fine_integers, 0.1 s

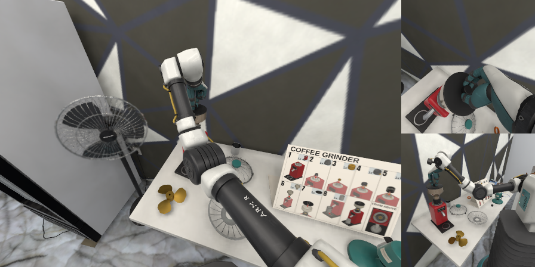R 671 -135 370, 0 0 -100, 92 -39 0, 17, tips 16 32 124, 24 64 125, 6 64 125, -10 43 56, -22 42 51. Base. Camera 106 -24 640, 78 -20 -60, -24 -97 1
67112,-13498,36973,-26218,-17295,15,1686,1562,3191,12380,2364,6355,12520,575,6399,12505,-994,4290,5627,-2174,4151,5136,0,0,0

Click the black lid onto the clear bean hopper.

67005,-13451,37287,-26222,-17296,0,271,1562,3691,12180,2364,6055,12420,575,6099,12405,-1017,4240,5580,-2106,4063,5215,7,0,1
